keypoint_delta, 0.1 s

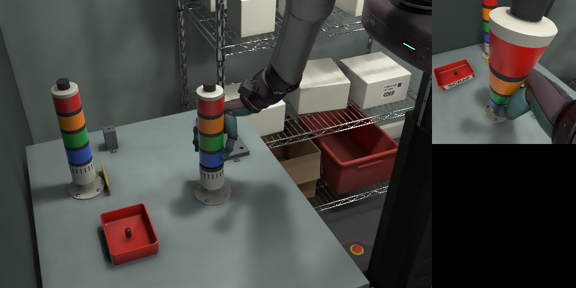R -21 706 908, -25 89 -38, -83 0 56, 49, tips 15 13 125, 24 77 126, 7 76 125, -10 43 56, -22 42 51. Base. Camera 833, -1 60 80, 100 2 0

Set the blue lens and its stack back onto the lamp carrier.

R500506500487499509512499492t502524496i499487498m500489497r499500500l500500500
